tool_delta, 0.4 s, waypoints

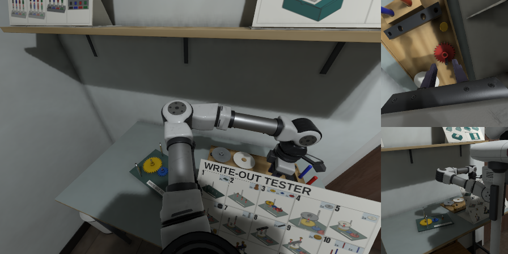R 320 469 282, 0 100 0, -43 0 -90, 38. Base. Camera 1473, 0 63 78, 100 0 0

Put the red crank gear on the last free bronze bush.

R500501576500500500500 B500500500
